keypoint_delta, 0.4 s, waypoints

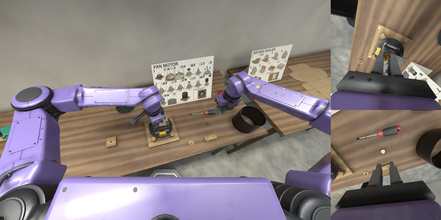R 300 543 340, 1 100 -1, 100 -1 8, 23. L -53 533 259, 0 100 -1, -47 1 88, 17. Base. Head 0 57. Camera 714, 0 84 54, 100 0 0

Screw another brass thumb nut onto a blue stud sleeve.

R500500500 L499510500510501486494501516 B500500500 E500499
